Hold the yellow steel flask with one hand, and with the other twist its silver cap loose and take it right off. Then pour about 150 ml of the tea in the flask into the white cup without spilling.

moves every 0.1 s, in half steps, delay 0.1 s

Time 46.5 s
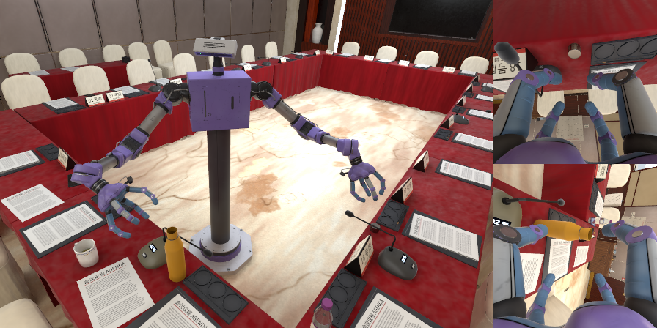C530 R403686462579554471509443418139t500421678i580500679m500580679r421500679 L667708538545579458514540590072t500546679i546500679m500454679r454500679

hold
hold
hold
hold
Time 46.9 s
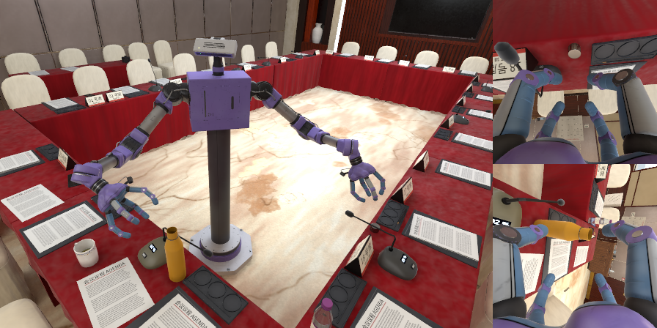C530 R403686462579554471509443418139t500421678i580500679m500580679r421500679 L667708538545579458514540590072t500546679i546500679m500454679r454500679

hold
hold
hold
hold
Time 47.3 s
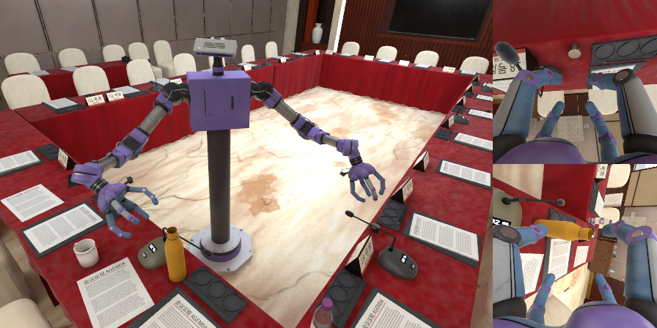C530 R403686462579554471509443418139t500421678i580500679m500580679r421500679 L667708538545579458514540590072t500546679i546500679m500454679r454500679

done
